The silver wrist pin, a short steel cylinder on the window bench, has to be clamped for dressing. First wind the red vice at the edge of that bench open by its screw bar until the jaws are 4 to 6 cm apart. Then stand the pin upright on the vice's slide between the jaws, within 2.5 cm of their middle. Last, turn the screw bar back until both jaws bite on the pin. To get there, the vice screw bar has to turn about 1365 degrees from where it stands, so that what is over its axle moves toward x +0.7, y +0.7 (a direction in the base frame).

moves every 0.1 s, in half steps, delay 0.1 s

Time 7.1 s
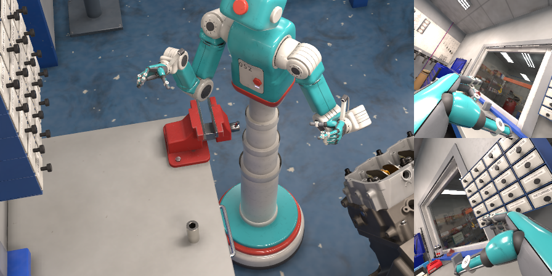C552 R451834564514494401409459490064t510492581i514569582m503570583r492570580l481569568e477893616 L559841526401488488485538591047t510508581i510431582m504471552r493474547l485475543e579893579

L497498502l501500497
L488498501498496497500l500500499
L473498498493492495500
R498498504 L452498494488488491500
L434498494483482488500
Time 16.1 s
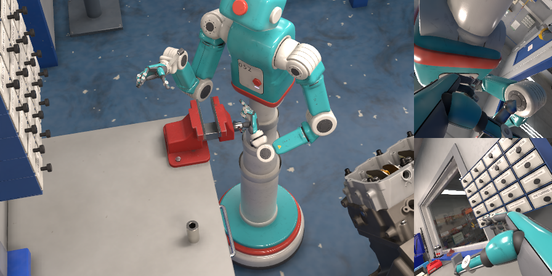C552 R451834564514494401409459490064t510492581i514569582m503570583r492570580l481569568e476893616 L507900598410474536455552427058t520519576i510431582m504472549r493474544l485475540e576896583

L510426490t495489505
L514432469t490488505
L516448449t490489504
L518466435t486493503
L517486428t485498501
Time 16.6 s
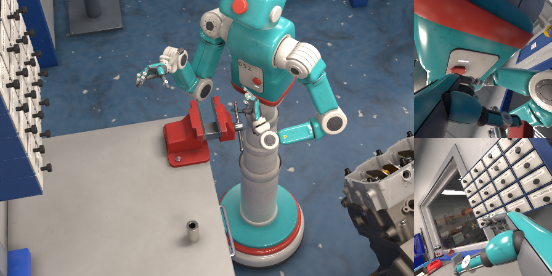C552 R450834565514494401409459490064t510492581i514569582m503570583r492570580l481569568e476893616 L510883592411474537455552428041t524502582i510431582m504472549r493474544l485475540e581891577

L514508425t484502500
L513530429t484506499
L510548439t485510497
L505562458t487514496
L499572476t491518495
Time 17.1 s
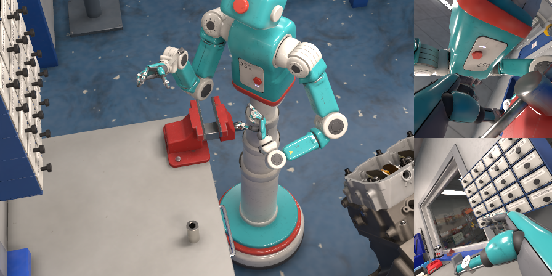C552 R451834564514494401409459490064t510492581i514569582m503570583r492570580l481569568e476893616 L514888576411474537455552428030t510491584i510431582m504472549r493474544l485475540e578890572

L492576499t495522495
L486574521t500525495
L481562543t507526495
L479548560t513524495
R497500502 L479530573t518519496
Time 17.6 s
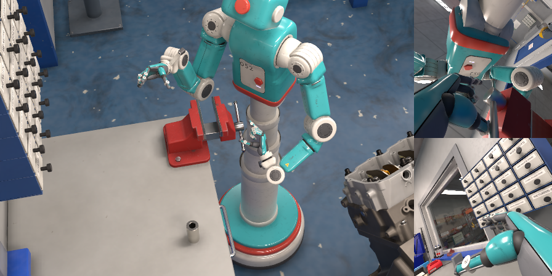C552 R451834564514494401409459490064t510492581i514569582m503570583r492570580l481569568e476893616 L513907579410474536456552427045t492506578i510431582m504472549r493474544l485475540e569896576

L484510579t520509499
L489484580t517500502
L491464573t512496503
L495446558t507493503
L497434541t503492504
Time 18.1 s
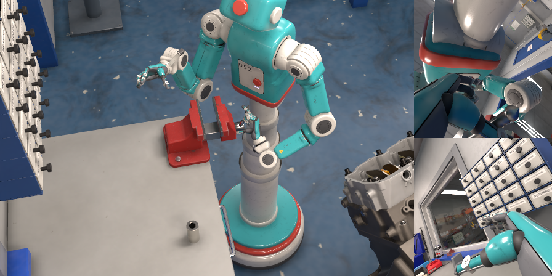C552 R451834564514494401409459490064t510492581i514569582m503570583r492570580l481569568e476893616 L509905594410474536456552427057t513518576i510431582m504472549r493474544l485475540e573897583

L502428519t498491504
R500500503 L509426498t495491504e523488494
L513432474t492490504
L515444455t490491503
L517462438t489494502
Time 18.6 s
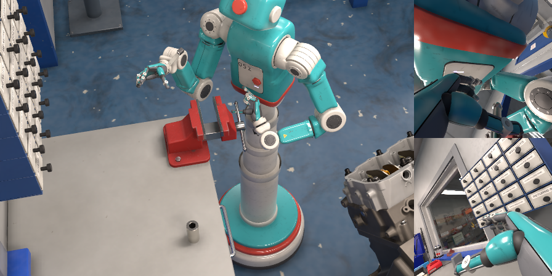C552 R451834565514494401409459490064t510492581i514569582m503570583r492570580l481569568e477893616 L511886596411474537455552428048t523509580i510431582m504472549r493474544l485475540e582893581

L517480428t487497501
L517502425t486500500
L514524428t486503500
L512544437t486508498
L507560451t488512497
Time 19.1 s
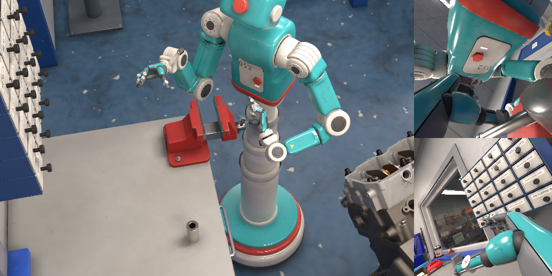C552 R451834564514494401409459490064t510492581i514569582m503570583r492570580l481569568e477893616 L514884580411474537455552428033t515494583i510431582m504472549r493474544l485475540e581891574

L500570472t492515496
L497576492t498518496
L494574518t502518496
R501498504 L491568540t506514497
L489552560t509510499
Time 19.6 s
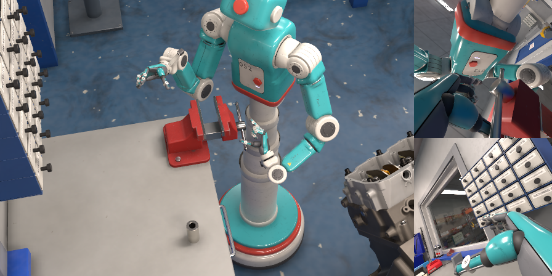C552 R451834564514494401409459490064t510492581i514569582m503570583r492570580l481569568e477893616 L514903575411474536455552427044t498505580i510431582m504472549r493474544l485475540e571895575

L486536570t511506500
L487516571t513502501
L488500566t514498502
L491492550t512496503
L495492532t509493503
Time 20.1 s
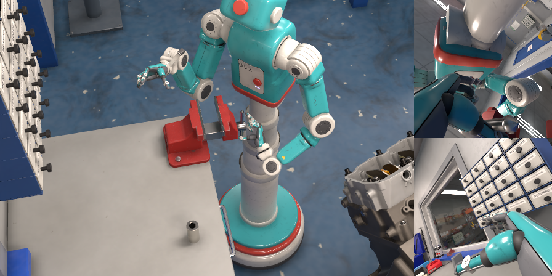C552 R451834564514494401409459490064t510492581i514569582m503570583r492570580l481569568e477893616 L512909589410474536456552427052t506513578i510431582m504472549r493474544l485475540e571897581

L498496517t505491503
Lt503491503
L501500504t501493502
L501500504t500494501
Lt500495501
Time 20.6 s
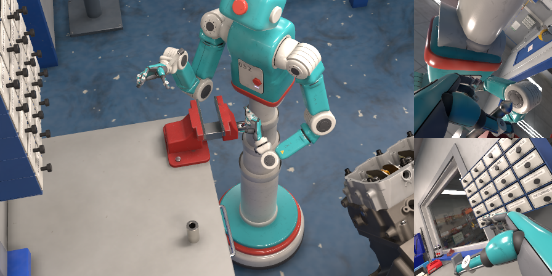C552 R451834564514494401409459490064t510492581i514569582m503570583r492570580l481569568e477893616 L511908593411474536455552427046t513506582i510431582m504472549r493474544l485475540e572897583

Lt499496501
L504500502
L507500502
L517500502
L531502501t499497500
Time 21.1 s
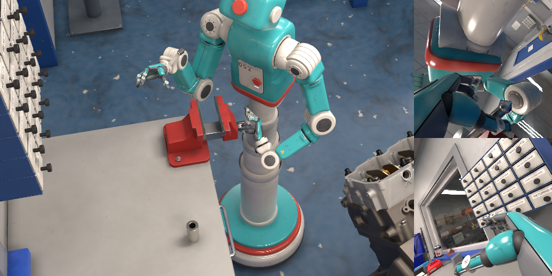C552 R451834564514494401409459490064t510492581i514569582m503570583r492570580l481569568e477893616 L512908593411474537455552427044t512505582i510431582m504472549r493474544l485475540e573897583

L544504498495500497500
L553506496484502490500
L548506493468502479500t499498501i500505501
L531504488454500468500t499501500
L519496482447496455500i500506501
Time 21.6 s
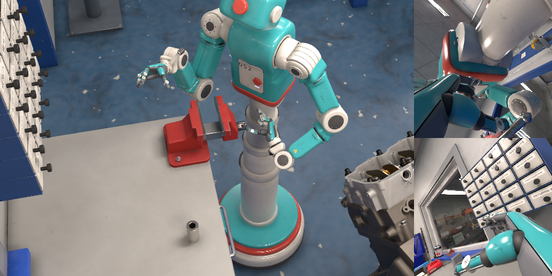C552 R451834564514494401409459490064t510492581i514569582m503570583r492570580l481569568e477893616 L523910592409491540460544420040t511502582i510434583m504472549r493474544l485475540e586890580

L511482476449492448500t500495500i500505501l501500499
L507460464456490448500t501478500i501520501m500500499r500500498
L502436450465488449500t500491501i500508501m500499500r500500499
L493422442475484456500t501477496i502523495m500500499r500500498l500500499
L484416441487480464500t499504499i499496498m500500501r500500501l500500501
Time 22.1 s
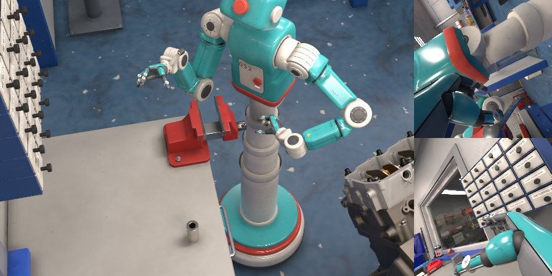C552 R451834564514494401409459490064t510492581i514569582m503570583r492570580l481569568e477893616 L526904582414543528480522405019t511489583i511449584m504471548r493474543l486475539e596873569

L477414442495476474500t499513499i499486499l500500501
L474416441496474482500
L467422439499470488500
L462428436500466490500
L454440432499462493500
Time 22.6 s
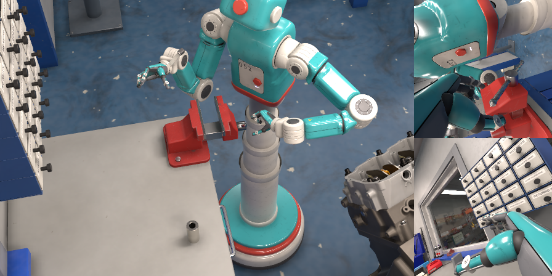C552 R451834564514494401409459490064t510492581i514569582m503570583r492570580l481569568e477893616 L519882565423564506507517402033t510498582i510440583m504471549r493474544l486475540e595862559

L447454427498458497500
L442468423496454498500
L436480423495454497500
L435494424493454498500
L435504424493454498500
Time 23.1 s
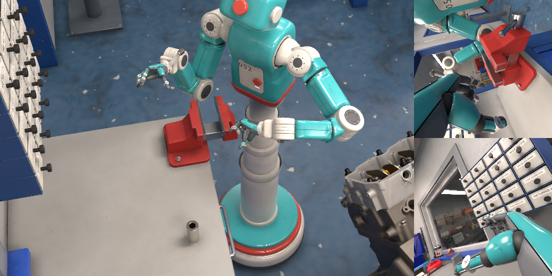C552 R451834564514494401409459490064t510492581i514569582m503570583r492570580l481569568e477893616 L505871543430567475545514412034t510499582i510439583m504471549r493474544l486475540e583865551

L436514423490454497500
L438524422490454497500
L441532422490454497500
L444538422488454497500
L449544423486454498500
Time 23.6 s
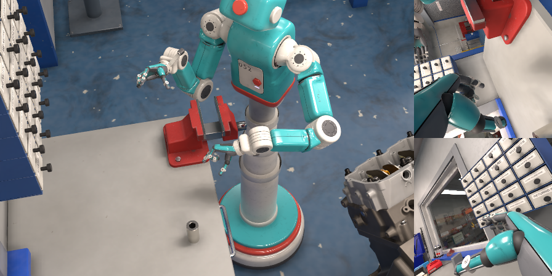C552 R451834564514494401409459490064t510492581i514569582m503570583r492570580l481569568e477893616 L488876520449565444577507437034t510499582i510439583m504471549r493474544l486475540e566867546

L458550424486452498500
L467548432488456497500
L479542448489466499500
L490532465492476499500
L498520481494484499500
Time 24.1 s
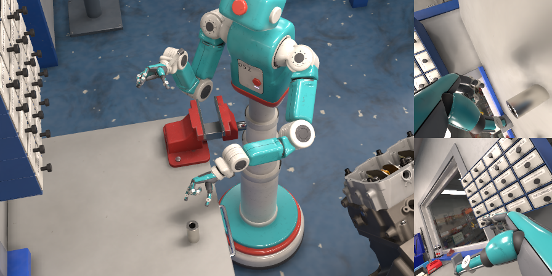C552 R451834564514494401409459490064t510492581i514569582m503570583r492570580l481569568e477893616 L478888499478557421596501473034t510499582i510439583m504471549r493474544l486475540e548871548

L499510493
L502504499499498498500
L502500503
hold
hold
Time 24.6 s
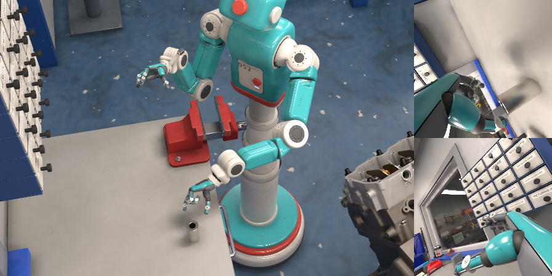C552 R451834564514494401409459490064t510492581i514569582m503570583r492570580l481569568e477893616 L478890497482556419598500478034t510499582i510439583m504471549r493474544l486475540e546872548

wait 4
L501500502t500495500i500504500
L501504494t501487500i501512500m500500499r500500499l500500499
L497510487t500494500i500505500
L495514481t500502500i500498500m501500500
L494518477m500500501l501500500
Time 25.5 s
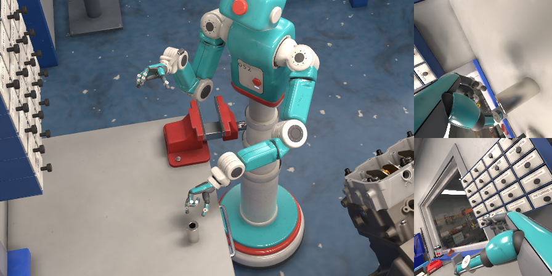C552 R451834564514494401409459490064t510492581i514569582m503570583r492570580l481569568e477893616 L477892494482556419598500478022t510491582i510447583m504471548r493474543l486475539e543870548

L494518477r500500501
L495514481
L497508487
L502504493
L503502500
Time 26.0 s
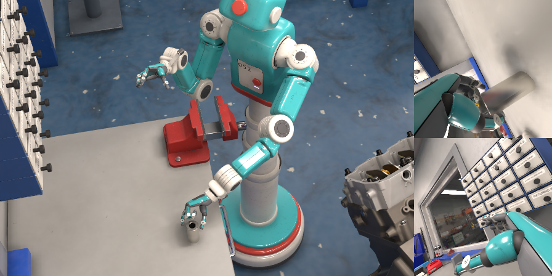C552 R451834564514494401409459490064t510492581i514569582m503570583r492570580l481569568e477893616 L475896488482556419598500478029t510496582i510442583m504471549r493474544l486475539e533865550

L504500505
hold
hold
Lt500494500i500504500
hold
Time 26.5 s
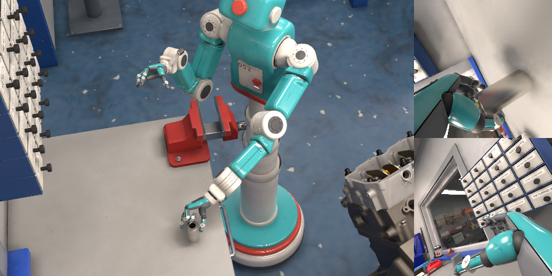C552 R451834564514494401409459490064t510492581i514569582m503570583r492570580l481569568e477893616 L475897487482556419598500478029t510496582i510442583m504471549r493474544l486475539e530863551

Li500504500
Lt500501500i500505500
Lt500501500i500505500
Li500505500
Li500505500
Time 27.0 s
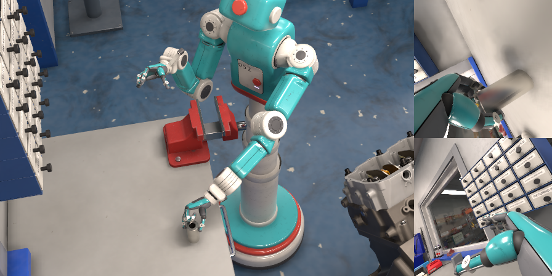C552 R451834564514494401409459490064t510492581i514569582m503570583r492570580l481569568e477893616 L475897487482556419598500478023t510493582i510449583m504471549r493474544l486475539e531863551

Li500506500
Li500506500
Lt501491499i501509498m500500499r500500499
Lt501482497i502516494m500500498r500500498l500500499
Lt502475494i504522490l500500498
Lm500500498r500500498
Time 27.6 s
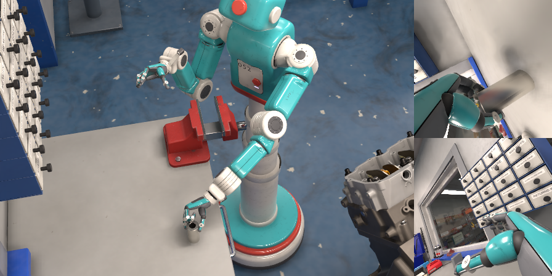C552 R451834564514494401409459490064t510492581i514569582m503570583r492570580l481569568e477893616 L475897487482556419598500478018t510492582i510455582m504471548r493474542l486474538e530863551

Lt502474493i504522490m500500498r500500498l501500498
Li504522491m500500498
Lm500500498r500500498l500500498
hold
hold
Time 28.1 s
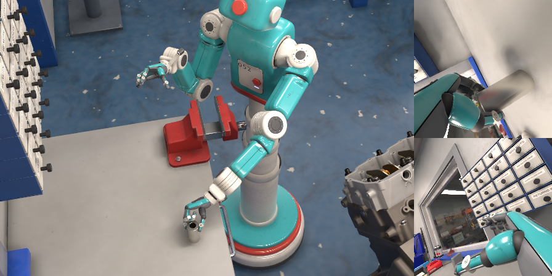C552 R451834564514494401409459490064t510492581i514569582m503570583r492570580l481569568e477893616 L475897487482556419598500478018t510491582i511455583m504471545r493474540l486474535e531863551

Lm500500498r500499498l500499499
L505494509
L505492509
L503482508
L505466506500502500500m500499499r500499499l500499499
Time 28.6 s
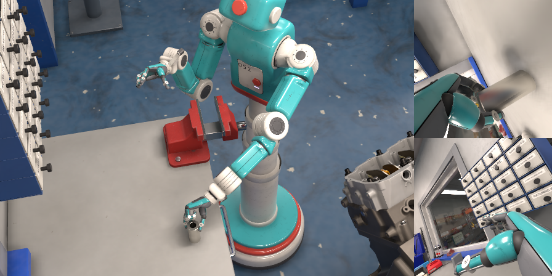C552 R451834564514494401409459490064t510492581i514569582m503570583r492570580l481569568e477893616 L475896487482556419598500478018t510491582i511455583m504471543r493473538l486473534e532864550

L507448512500510500500
L509428521498520501500
L510422535498530501500
L510424548500536500500
L508432562500538500500
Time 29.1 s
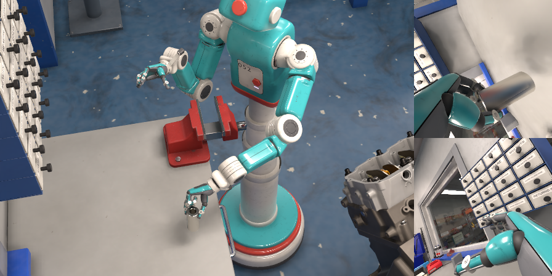C552 R451834564514494401409459490064t510492581i514569582m503570583r492570580l481569568e477893616 L476881491469556423592500462018t511491582i511455583m504470542r493472537l485472533e541863546

L510438571500536500500
L511444578500536500500
L512448583500536500500
L511452585500536503500
L511458588500534503500
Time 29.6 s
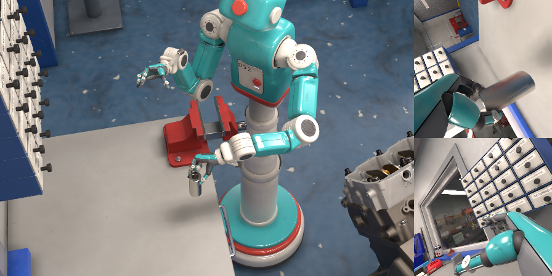C552 R451834564514494401409459490064t510492581i514569582m503570583r492570580l481569568e477893616 L478866510445556438575499434018t511491582i511455583m504470542r494472537l485472533e552861543

L512462590500534500500
L514464591500534500500
L514468591501532502500
L514472591501532502500
L515476593500534500500
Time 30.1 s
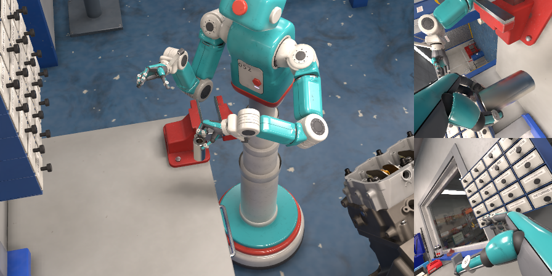C552 R451834564514494401409459490064t510492581i514569582m503570583r492570580l481569568e477893616 L481857534429556457552500414018t511491582i511455583m504470542r494472537l485472533e558861543

L515480593500534500500
L515486593501534502500
L515492593501536502500
L516502592500536500500
L515512587500536500500
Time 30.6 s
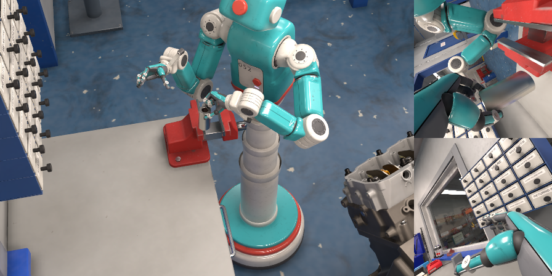C552 R451834564514494401409459490064t510492581i514569582m503570583r492570580l481569568e477893616 L485854559419556481522499402018t511491582i511455583m504470542r493472537l485472533e559861543

L513520574502534499500
L510526558500530500500
L508524539501522502500
L505516522501512502500
L503508510500506500500
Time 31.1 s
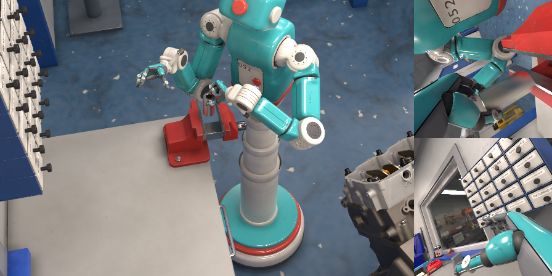C552 R451834564514494401409459490064t510492581i514569582m503570583r492570580l481569568e477893616 L487861575417556504496500400018t511491582i511455583m504470542r493472537l485472533e557867545

hold
hold
hold
hold
hold
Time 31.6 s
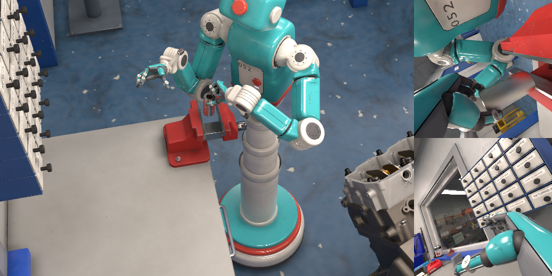C552 R451834564514494401409459490064t510492581i514569582m503570583r492570580l481569568e477893616 L488861575417556504495500400018t511491582i511455583m504470542r494472537l485472533e556867545

L501498502
hold
hold
L501504504
L502514506
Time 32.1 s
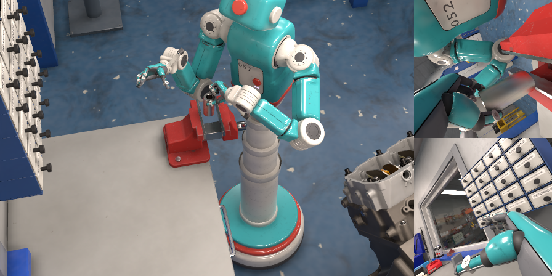C552 R451834564514494401409459490064t510492581i514569582m503570583r492570580l481569568e477893616 L487862575417556504495500400018t511491582i511455583m504470542r494472537l485472533e556867545

L502530506
L504544505
L502550503
L502552503
L501546502
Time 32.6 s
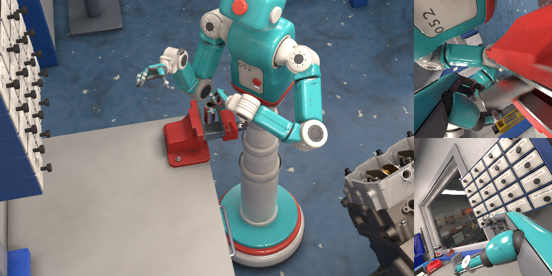C552 R451834564514494401409459490064t510492581i514569582m503570583r492570580l481569568e477893616 L488874576417556504495500400018t511491582i511455583m504470542r493472537l485472533e561873548

L501536502
L502526503
L502518503
L501510502
hold
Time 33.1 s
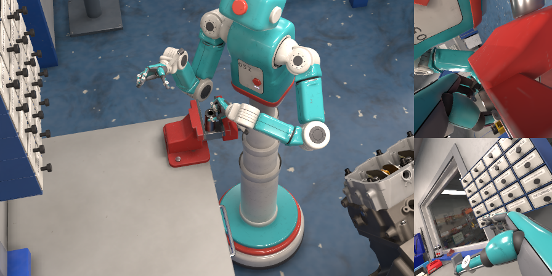C552 R451834564514494401409459490064t510492581i514569582m503570583r492570580l481569568e477893616 L488881576417556504495500400018t511491582i511455583m504470542r493472537l485472533e563876550

L502500503
hold
hold
hold
L500500503t501487498i501512497
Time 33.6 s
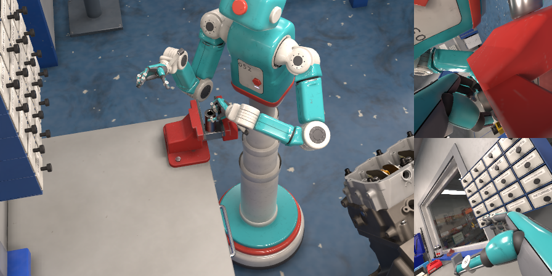C552 R451834564514494401409459490064t510492581i514569582m503570583r492570580l481569568e477893616 L488881576417556504495500400018t510491582i511455583m504470542r493472537l485472533e563876550

Lt501500500i500501500
Lt500502500i500498500
Lt500503500i500496500
Lt500505500i500490500m500500502r500500501l500500501
Lt500504500i500492500m500500504r500501504l500501503
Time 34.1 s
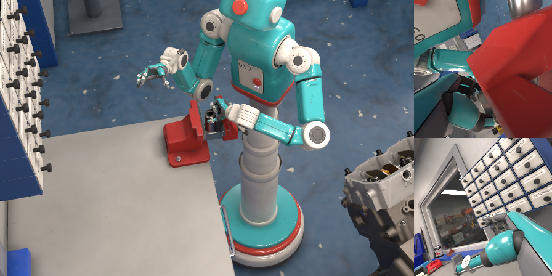C552 R451834564514494401409459490064t510492581i514569582m503570583r492570580l481569568e477893616 L488881576417556504495500400024t510495582i511451583m504470542r494472537l485472533e562876550

Lt500499500m500500504r500500503
Lm500500503r500500502l501501504
L501496502t500497500i499500500m500501503r500501503
L504492502r500500501l500500501
L507480502t500511499i500488499r500500501l500500501
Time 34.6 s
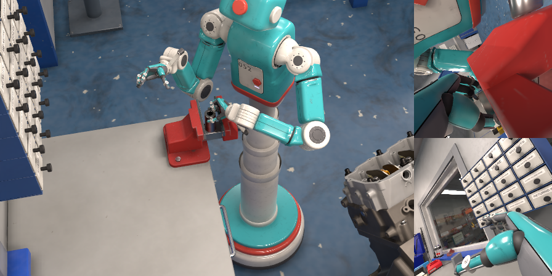C552 R451834564514494401409459490064t510492581i514569582m503570583r492570580l481569568e477893616 L488880576417556504495500400027t510494582i510445583m504471548r494473542l486474538e563876550

L510464503t500513499i500486499m500500501r500500501
L516458500505502506500
L525462496515508516500r500500501
L543472487523514523500r500500501
L568482477525514526500
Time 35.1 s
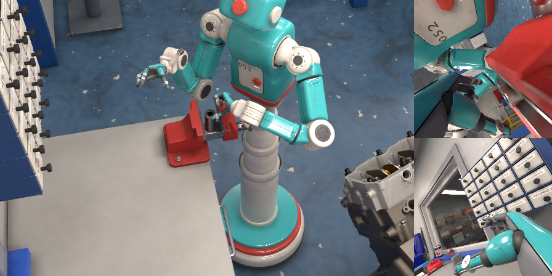C552 R451834564514494401409459490064t510492581i514569582m503570583r492570580l481569568e477893616 L494871574413547514489509401047t510508581i510431582m504471549r494473543l486474539e568875550

L587498472527514525500
L596518473527512522500
L594536480527510522500
L585552489529510520500
L571560503530508522500
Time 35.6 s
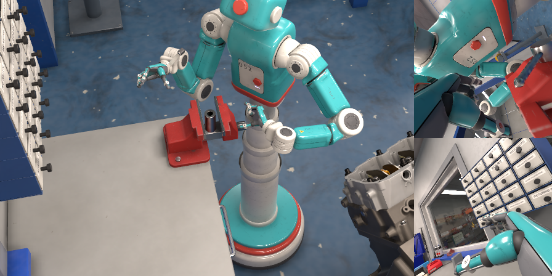C552 R451834564514494401409459490064t510492581i514569582m503570583r492570580l481569568e477893616 L517877568408521532475530408047t510508581i510431582m504471549r494473543l486474539e589875562

L554560516530506522500
L535556526530504522500
L519548531529504523500
L505536529527504525500
L496524524527504525500
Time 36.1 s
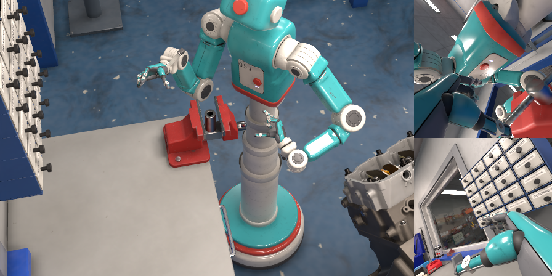C552 R451834564514494401409459490064t510492581i514569582m503570583r492570580l481569568e477893616 L526890573408491538462547420047t510508581i510431582m504471549r494473543l486474539e590884572

L481512515525502521500
L467500506517502515500
L459494499507500509500
L460492498502500503500
L470492501
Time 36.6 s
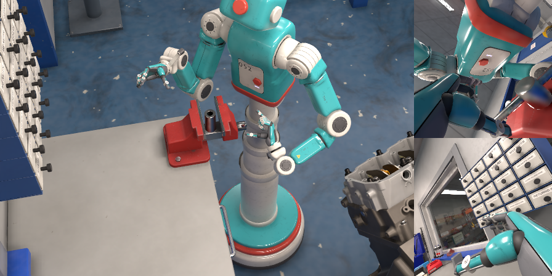C552 R451834564514494401409459490064t510492581i514569582m503570583r492570580l481569568e477893616 L519890574411474536455552427047t510508581i510431582m504471549r494473543l486474539e582890574

L481494502
L491496502
hold
hold
L499492506
